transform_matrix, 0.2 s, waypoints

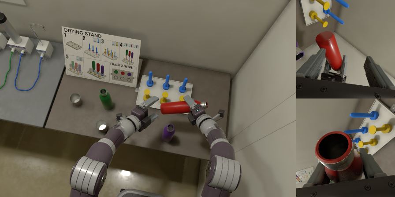R 608 -114 1078, 72 48 -50, -30 -44 -85, 59. L 538 34 1126, 75 -52 -40, 52 11 85, 84. Base. Camera 154 9 2193, 37 5 -93, 19 -98 2
right matrix: 0.631 -0.299 0.716 0.608 -0.757 -0.439 0.484 -0.114 0.170 -0.847 -0.503 1.078; gripper: 0.059
left matrix: 0.399 0.522 0.754 0.538 0.846 0.109 -0.523 0.034 -0.355 0.846 -0.398 1.126; gripper: 0.084
base: 0.000 0.000 0.000

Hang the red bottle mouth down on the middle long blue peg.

right matrix: 0.503 -0.508 0.700 0.588 -0.845 -0.119 0.521 -0.086 -0.181 -0.853 -0.489 1.108; gripper: 0.054
left matrix: 0.399 0.522 0.754 0.537 0.846 0.109 -0.523 0.033 -0.355 0.846 -0.398 1.126
